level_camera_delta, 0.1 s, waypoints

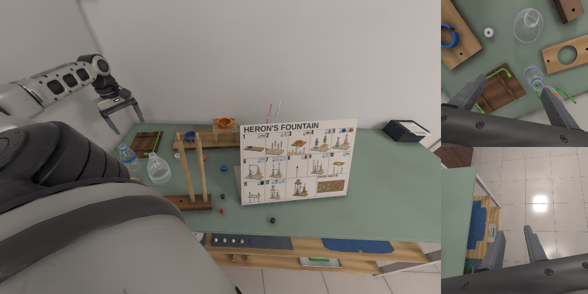R 526 169 -187, 56 82 10, 18 0 -98, 31. L -351 354 499, 11 99 -2, -66 6 -75, 90. Base. Head 45 43. Camera 572, 0 69 73, 100 0 0

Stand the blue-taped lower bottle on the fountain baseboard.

R500500500500501500500 L441515473487476494500 B500500500 E499500
